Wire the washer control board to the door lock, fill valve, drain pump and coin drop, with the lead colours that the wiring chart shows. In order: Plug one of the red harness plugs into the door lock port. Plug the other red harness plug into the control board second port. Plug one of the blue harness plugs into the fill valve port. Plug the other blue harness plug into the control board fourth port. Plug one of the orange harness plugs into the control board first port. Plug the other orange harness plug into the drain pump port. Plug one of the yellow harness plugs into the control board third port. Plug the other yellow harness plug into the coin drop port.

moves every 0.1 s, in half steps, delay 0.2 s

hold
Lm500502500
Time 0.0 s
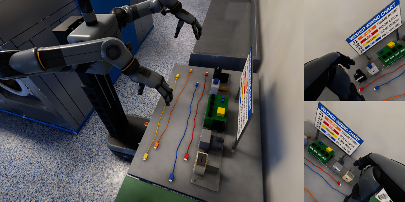C548 R487615363501600500595499470096t517487622i529606624m506607625r482607621e372571368 L530618468500600501404500530096t517513622i529394623m506393625r482393621e498605559

Lm500519499r501511501
Lm500544486r504542495
Li500501500m500555464r505563468
Lm500541457r504551450
Lm500518469r501524457
hold
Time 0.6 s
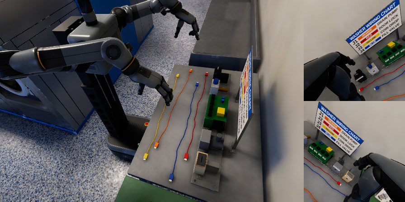C548 R487615363501600500595499470096t517487622i529606624m506607625r482607621e372571368 L530618468500600501404500530073t517513622i529395624m506452592r487456592e498605559

Lm500501494r500501493
Lm500500496r500499495
Rm500498500 Lm500500497
Rm500481499r501490501
Rm500456486r504458495
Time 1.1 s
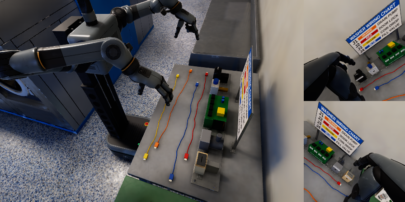C548 R487615363501600500595499470096t517487622i529606624m506607625r482607621e372571368 L530618468500600501404500530071t517513622i529395624m506456576r487460567e498605559

Ri500499500m500445464r505437468
Rm500459457r504449448
Rm500482469r501477454
hold
Rm500499494r500500493
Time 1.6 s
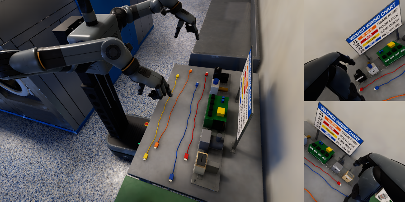C548 R487615363501600500595499470071t517487622i529605624m506545582r487540574e372571368 L530618468500600501404500530071t517513622i529395624m506456575r487460567e498605559

Ri500499501m500500496r500500498 Li500501501
R504510498498500501500t500506502i499489502m500500497r500500499 L505510504502500499500t500494502i499511502
R508526494496502502500t500511502i498484502 L514524511504500498500t500489502i498517502
R515542490494502501500t500512501i499487500 L524542517505498497500t500488501i499513500
R521556485489504501500t500512500i499491499 L531556522509496495500t500488500i499509499
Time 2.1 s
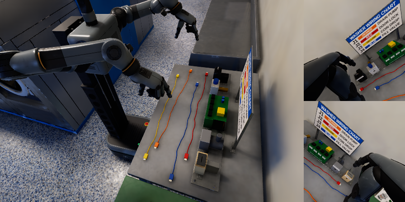C548 R487618362500600499595499470061t517492623i528595626m506544575r487540567e373572367 L531620469501600502405500530060t517508623i528406626m506456575r487460567e497606560

R527570482486506503500t500510500i499490500 L537568528512496494500t500490500i499510500
R530580480481506503500t500512500i499488500 L542578530516496492500t500488500i499512500
R532586479478508505500t500512500i499488500 L544584529520496490500t500488500i499512500
R532586479475508504500t500510500i499488500 L544584529521496489500t500490500i499511500
R534588478475508504500t500509500i500495500 L544586529523494488500t500491500i500505500
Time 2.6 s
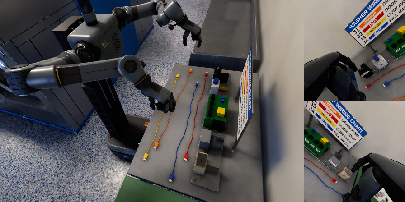C548 R494637357496599484593498464033t517511624i526577625m506544575r487540567e383587357 L542639477507599515404503526033t517489624i526423625m506456575r487460567e495612564

R534588478473510505500t500507500i500496500 L541586528523494488500t500493500i500504500e503520489
R533588481473510505500t500499500e558592491 L541586528523496488500t500503500i500502500e502510495
R532588484473508505500t501511498i499483496m500500498r500500498e556578500 L543586527523496488500t501488498i499517496m500500498r500500498e503528485
R532590484473508505500t500502500i500499500m500499500r500500499 L542590526521494489500t500498500i500501500m500501500r500500499e504538478
R531590482475508504500t500510498i499494498m500500499 L539590523519496488500t499496500r500500501
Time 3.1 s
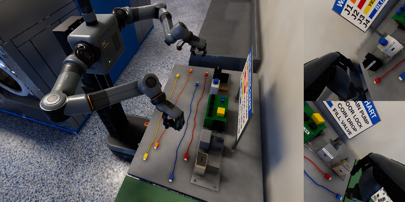C548 R503662350489592462590493457019t517520624i525566624m506544575r487540567e399614352 L554663485516591537403508523020t517481624i525434624m506456575r487460567e496618561

R528588481479506502500t499499501i500508502m500500501r500500501 L538588521517496489500m500500501r500500501
R528582484483506502500 L536586518514496493500
R522572486489504501500t500497501 L529576512509498495500t500499500
R519562488494502501500i500502500 L524566508504500495500
R513552491 L519554506e501516484
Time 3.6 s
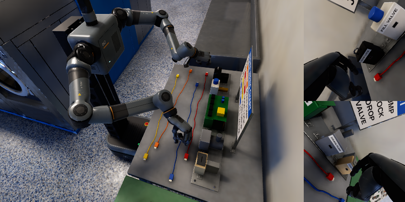C548 R511685345483584448587488453016t517523624i525569625m506544575r487540567e411631357 L565687491521583551403512520017t516477624i525431625m506456575r487460567e497629554

R511542495 L513546503
R507526496 L509528500
R504512498
R500502500
hold
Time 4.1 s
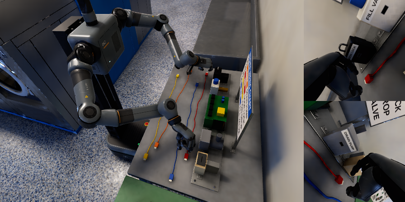C548 R514695343483583447587488453017t517523624i526569625m506544575r487540567e414636359 L568697491522583552403513521016t517476624i525431625m506456575r487460567e497632550

hold
L500500500
R502502499 L502504499
R506516495499498498500e505500502 L508516498500502500500
R512530492 L513526498499504498500
R508538494499498498500 L510534497499506498500
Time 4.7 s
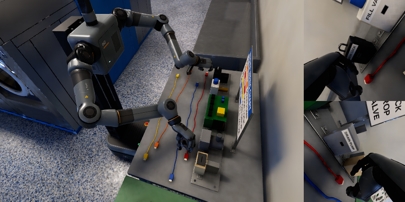C548 R514695343483583447587488453017t517523624i526569625m506544575r487540567e415637359 L569697491522583551403513521016t517476624i526431625m506456575r487460567e496633550

R504540498499498498500 L506536499499504498500
R500532500 L501530502
R500522500 L498520501
hold
R500502500 L500504500
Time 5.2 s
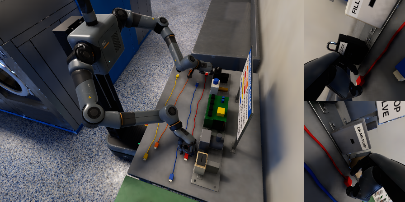C548 R515705342485583446588486454017t517523624i526569625m506544575r487540567e416641362 L571706491524583550404514524016t516476624i525431625m506456575r487460567e496636548

hold
Lt502501500
hold
Lt503501500
R500502500
R500504500
hold
Lt503501501
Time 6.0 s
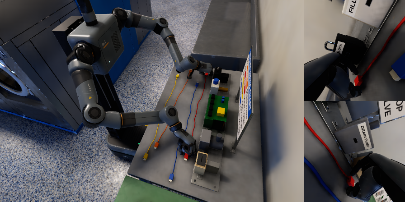C548 R515706342485583446588486454017t517523624i526569625m506544575r487540567e416641362 L571706491524583550404514524016t516477623i526431625m506456575r487460567e496636548

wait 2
Rt500501500i500499500 Lt503500500i500501500
R500502496500496500500t500506500i499494500 Lt501494500i499506500
R501502493500492500500i499489500 L500502500500498500500t501492500i499508500
Ri500495500 Lt501493499i499505499m500500499r500500499
Rt501505500i500495500 Lt502487497i499511496m500500497r500500497
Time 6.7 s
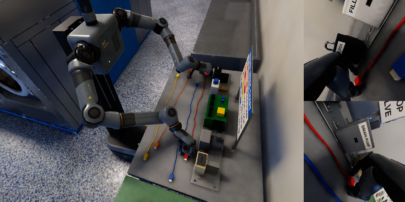C548 R515706341486583446589486457010t516528624i525564625m506544575r487540567e415640361 L570706491524583550404514523010t516473624i525436625m506456575r487460567e496637548

R502500499 Lt502483495i499515494
Rt501502499i500497499 L500500500t501491498i499508498m500500497r500500497
R502502499t501508497i499491496m500500498r500500498 Lt502494499i500506499m500500497r500500497
Rt501510497i499490496m500500497r500500497 Lm500500497r500500497
R500500500t501508498i500493497 Lm500500497r500500497
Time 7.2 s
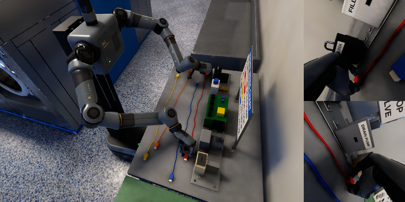C548 R516706341487583446589486457005t517530623i525560625m506544575r487540566e415640361 L571706491524583550404514523004t515468623i525439624m506456571r487460563e496637547

Rm500500497r500500497 Lt502492498i499508497m500500497r500500497
Rm500500497r500500497 Lt502491498m500500497
Ri499493498m500500497r500500497 Li499509497m500500497r500499498
Lt502490497m500500497r500499498
Rm500500497r500500497
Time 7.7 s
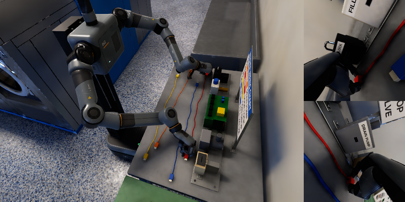C548 R516706341487583446589486457005t516531623i525559624m506544570r487540561e415640361 L571706491524583550404514523004t516468623i525440624m506456566r487459559e496637547

R498498501t502508498i499492498m500500497 L500498500t503488497i499511497m500499498r500499499
R496484505t502509498i499491497m500500497r500501497 L500492500500508500500t503487497i499512496
R489470510500498500500m500500497 L500486500499516498500t503487496i499513495r500499499
R483456524499490498500r500501499 L498484501499522498500
R482446539499482498500e469464478 L496486500500528500500i499513495
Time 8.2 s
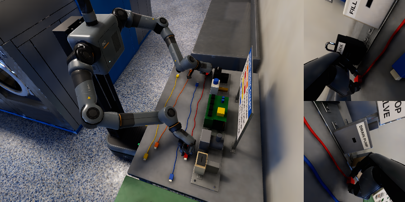C548 R515703342487583445590486458004t515531623i525559624m506544566r487541558e414639360 L571705491527583549405515529003t515467623i525440625m506455564r487458557e495635550

R486448552500474500500t503511497i499490497m500501499r500501499e471460479 L495488498500530500500
R492458563500466500500t503513497i499488496 L496490500499530498500
R497470564500464500500t504515496i499486495r500501499 L497492499499532498500e494478532
R502476562500464500500t504517495i499484493 L497494499499532498500
R503484559500462500500t504515495i499485494r500501500 L497492499499530498500
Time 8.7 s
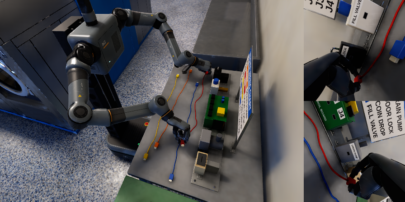C548 R512690356503582443597485483004t516531623i525559625m506545564r487542556e406630355 L570702490541582539417515554003t515467623i525440624m506455563r486458556e494630559

R505490558499462498500t503512496i499488495 L497492499500530500500
R508490555501462497500t503510497i499490496m500500499 L499492498500532500500
R508492552502464499500t503509498i499491497 L499494498499530498500
R510494551500464500500 L499494498499530498500
R511496553499462498500i499491497 L497494499500532500500
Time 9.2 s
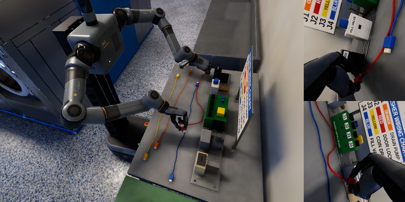C548 R515687372524582448597484519005t516531623i525559624m506545563r486543556e402626354 L570700489552582525437516576003t515467623i525440624m506455563r486458556e491626567

R511498553499462498500 L500494500500532500500t505486496i499514495
R512500550500462500500 L499496498499530498500t505485495i499515494
R517500550500462500500e515490499 L498496496499530498500
R517500552500462500500t503512497i499489496e520488499 L496496497500530500500
R521502554501462497500t503510498i499491497e523496502 L499494498499530498500
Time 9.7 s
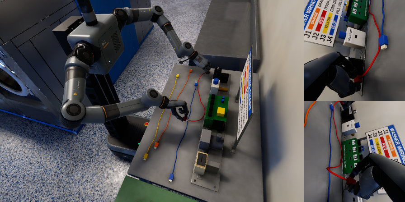C548 R519686387542581458584484552005t516531623i525559625m506545563r486543556e404625354 L570698488558581509462517591003t516467623i525440624m506455563r486458556e488624571

R524504555501464497500t503512497i499489496e531500504 L498496496499530498500
R529506557500464500500t503514496i499487495e541498506 L497498495500530500500t504484495i499516494
R534508559500464500500t503509498i499491497e552496509 L499496494500532500500
R545514558500468500500t503511497i499489496 L497498495500532500500
R555520551500474500500t504513496i499486495 L497498495499530498500t504483494i499517493
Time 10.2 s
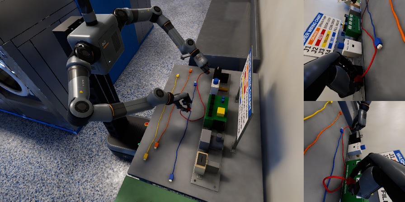C548 R527688404555580476560483578004t516531623i525559625m506545563r486543556e414624355 L569697486559581492491517598003t516467623i525440625m506455563r486458556e487626573

R554522535500486500500t503511497i499489496 L498496492499530498500
R549522517t504513496i499487495 L497498490500528500500
R538518503t504516495i499484493 L497496486500520500500
R527514495t504514496i499486495 L495498482
R515508495t503509498i499491497 L496498488500502500500
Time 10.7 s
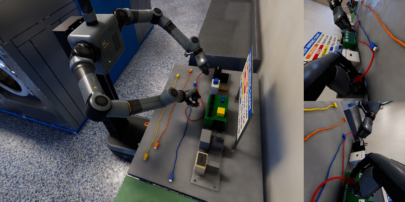C548 R541694412557580482550483585004t516531623i525559625m506545563r486543556e429626361 L568697483555580477516517597003t516467623i525440625m506455563r486458556e488628571

hold
R498498501499500498500
hold
hold
R505502497505502504500 L510498493496496506500
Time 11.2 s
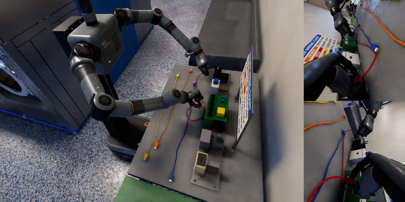C548 R543694412558580482550483585005t516531623i525559625m506545563r486543556e430627362 L568696481555580476517517597003t516467623i525440625m506455563r486458556e488628570

R509504495506502508500 L519496488495492512500
R507502496504502507500 L515496490497494508500
L511498495499498503500
L508498498
R498500501 L505498497
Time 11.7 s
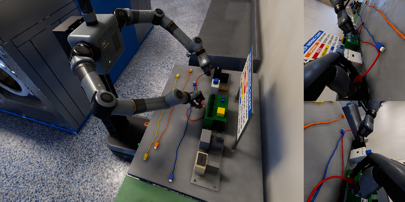C548 R545695411554583484552483584005t516531623i525559625m506545563r486543556e433624363 L571696479551583476513520597003t516467623i525440625m506455563r486458556e490628567

R504502498502502504500 L505500497
R509504495506504508500 L508500498
R513504495507504510500 L508500498
R512504494507504510500 L508502498
Lt505481494i499519492
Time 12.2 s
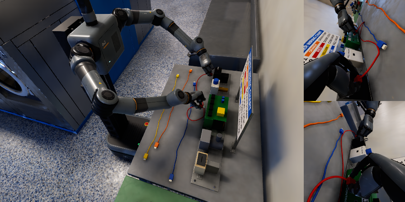C548 R546696411549586485554483582005t516531623i525559625m506545563r486543556e437621364 L573696479551582476513520597003t516467623i525440624m506455563r486458556e491628565

Lt505479493i498520491
hold
hold
hold
hold
R504502498
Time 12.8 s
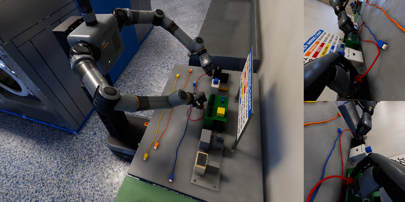C548 R546696410547587487555482581005t516531623i525559625m506545563r486543556e438619364 L573696479551582476513520597003t516468623i525441624m506455563r486458556e491628565

hold
hold
hold
R498500501502498499500t504514496i499486495m500500501 L507502496505500497500t506470487i498528485
R499500503502496499500t504515495i499485494 L509502495510500497500t506468486i497530484
R503502501t504516495i499484494 L509502495505498497500
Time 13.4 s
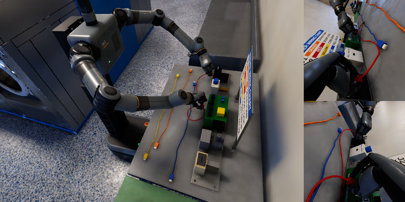C548 R546696411548587487555482581005t516531623i525559625m506545563r486543556e438619364 L573696479552583477513519597003t516468623i525441624m506455563r486458556e492628565

R508502498 L511502495498494501500t507467485
R511502495 L512502494488492504500
R512502494 L515504495482490505500
R513504495 L517504494488492504500
R512504496 L517502494
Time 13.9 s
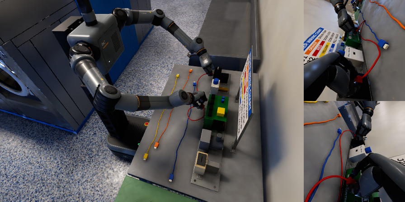C548 R548696410548587488554481582004t516531623i525559625m506545564r486543556e439618365 L573696478551583476507524597003t515468623i524442624m506455563r486458556e491630565

R512506494 L518502491504500498500
R513506491 L521504492507504496500
Rt504518495i499482493 L520504490t506467485
R510506493t504521493i499479491
Rt504524491i498476489 L518506491502500499500
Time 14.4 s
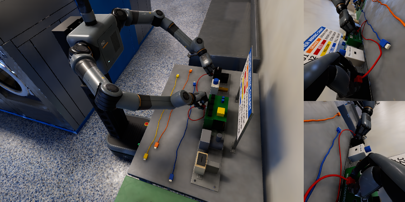C548 R549696410548587488554481582004t517531623i525559625m506545564r486543556e441618366 L574696478551583477508522597003t515468623i524442624m506455563r486458556e492629563

Rt504527490i498475488 L512506494502500499500
R510504493t505528488i498473486
Rt506530488i498472485
R511504495t506531487i498471484
R511504495493500504500t506533485i497469482 L511504495
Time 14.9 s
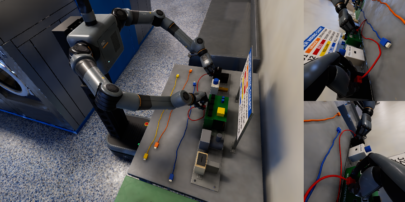C548 R549696410548587488554481582003t516532623i525558625m506545564r486543556e441618366 L575696478552583478508521597002t513468623i524442624m506455563r486458556e492629563

R512502494487500505500 L507504496
R513502495488502504500 L505504497
R515500495494504501500 L504504498
R515500494504506498500 L501504497
R516500492511508495500 L501504497
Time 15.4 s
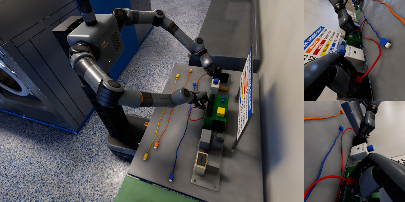C548 R549696410546587482555488583004t515531623i524557624m506545564r486543556e443615367 L574696478552583478508521597002t513467623i524442624m506455563r486458556e492629564

R516500492509506495500 L500504500t510467485
R519500493
R519502493496500500500
R519502493492498502500
R520500492494498501500
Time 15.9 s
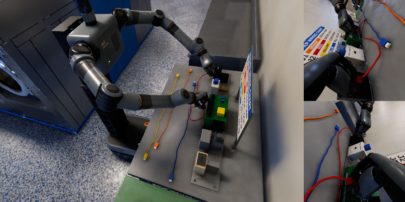C548 R550696410546587485558484580004t515530623i524556624m506545564r486543556e442618367 L574696478552582478508521597002t513467623i525442624m506455563r486458556e492629564

Lt510468486
hold
hold
R516502492495502498500 L502504499t505483495i499515494
R518502491491502500500 L504504498t499500500i500501500
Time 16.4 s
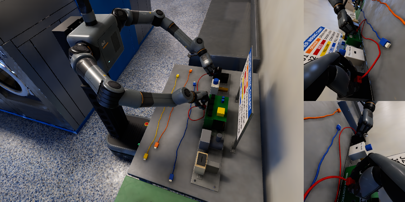C548 R550696410545588483557486581004t515530623i524556623m506545564r486543556e443615368 L574696478552582478508521597002t513467623i525442624m506455563r486458556e492629564

R517502489494504501500 L505506497t500501500i500499500
R517502489499506498500 L508506498t500501500i500499500
R518502491504506495500 Lt501501499i500498499
R518502491507506496500 Lt500502500i500498500
R517502489505504497500 Lt502506500i501495500m500501504r500501504
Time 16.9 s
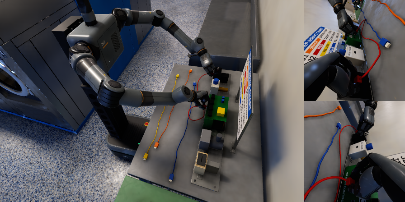C548 R550695410545587481560487579004t515529624i524555623m506545564r486543556e443617368 L575696478552582478508521597006t513470623i525439624m506455563r486458556e492629564

R518502491501502497500 Lt503504501i501495501m500500506r500502506
R516502492497500499500 Li500497501m500500506r500502508
R515502490496498500500 Lm500500506
R515502490496500500500 Lt501500500m500501505r500500504
Lm500501504
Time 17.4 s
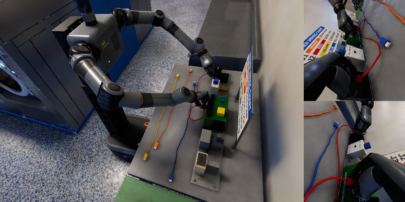C548 R551695410545587481560486578004t514530623i524555623m506545564r486543556e443617368 L575696478552582478508521597013t516474624i525434625m506456570r487460564e492629563

hold
Lr500500501
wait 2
L506504499
L509506495
hold
L505506497
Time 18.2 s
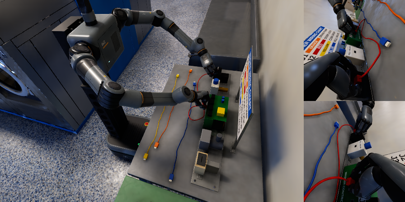C548 R551695410544588481561487578004t515530623i524555623m506545564r486543556e443617368 L575696478552582478508521597012t516474624i525434625m506457574r487460567e492630563

hold
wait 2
R515504490
R517504489
R515504490
R512502492
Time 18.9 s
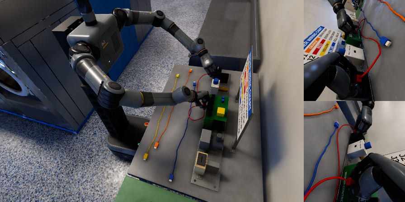C548 R551695410544588481561487578004t515530623i524555623m506545564r486543556e444617368 L575697478552582478508521597012t516474624i525434625m506457574r487460567e492630563

R506502495499500498500
R501502497
R499500498 Li500499500
R496500502
R496500505 Lm500499501
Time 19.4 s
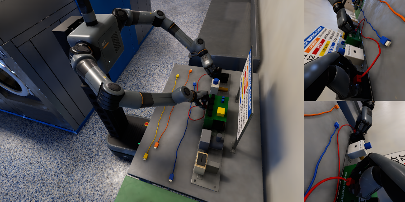C548 R551695410545587480561486578004t514530623i524556623m506545564r486543556e442618367 L576697478552583478508521597012t516474624i525434625m506457574r487460567e492630563

R496498505
Li500498500
hold
hold
R500500500500500500500
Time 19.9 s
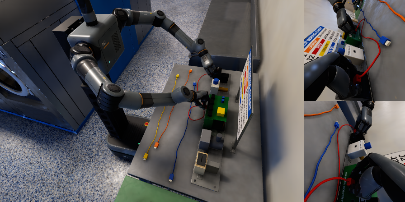C548 R550695410545587480561486578004t513530623i524556623m506545564r486543556e442618367 L576697478552583477509521597013t516474623i525434625m506456575r487460567e492630563

hold
hold
hold
R496498502t508530488i498475486 L494490501t500502500i500496500m500501500
R495498503t503513497i499489496 L486482503500496500500i500495500
Rt500499500i500501500 L477476503500486500500i500497500
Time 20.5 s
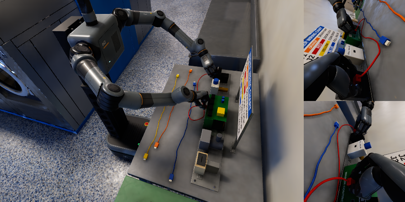C548 R551695410545587480561486578004t513530623i524556623m506545564r486543556e442618367 L575696478552583478508521597014t516475624i525432625m506456575r487460567e492629564

R492498502t500499500 L471474501500476500500i500500501
R483490502t500499500i500501500 L470474499503470501500i500501500
R475480499t501498500i500501500 L474478498503470501500
R464474482500502500500t501496500i500504500 L478482496503470501500
R455472465500506500500t502497500i500507500m500499505r500499504 L478486493501468502500
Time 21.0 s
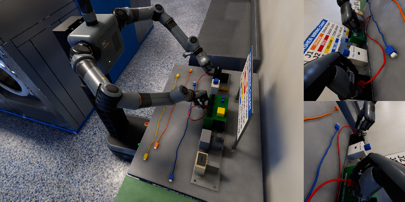C548 R547693411545587480561486578007t513528623i525558624m506545564r486543556e439617365 L568690479555583490487520597016t516476623i526431625m506457575r487460567e491619570

R446472447498516501500t503499500m500498507r500499505 L479488490501468502500
R441476433498526501500m500499508r500499505 L477490489503470501500
R445482427497534499500t502501500i500502501m500500506r500499505 L478490489503470501500
R450486424497536499500r500499505 L481490489503468501500
R456490426498536501500m500500502r500499504 L483492489503468501500
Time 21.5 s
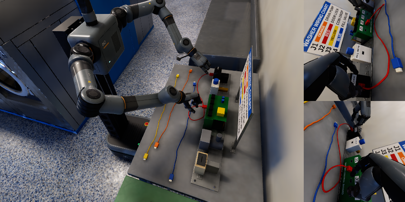C548 R533686395540587471575487565013t516525623i525566624m506543572r487542562e421614356 L562687477554584508458518589016t516476623i526431625m506457575r487460567e494608566

R460492431498538501500 L482494487503468501500
R465494435497538499500m500500501e467488492 L482496487503468501500
R467496436496536500500e472488494 L484494486503470501500e518500461
R468496438496536500500e473492496 L486496485503470501500
R468498438497538499500e479490497 L485496483502468499500
